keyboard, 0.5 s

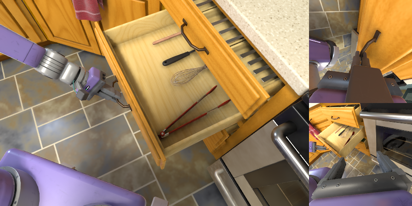R 157 460 -93, 21 52 82, 94 11 -31, 94. L -134 655 340, 70 70 -10, 69 -64 33, 9. Camera 699, 0 90 43, 100 0 0

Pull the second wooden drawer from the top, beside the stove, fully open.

L> a71 s34 x9
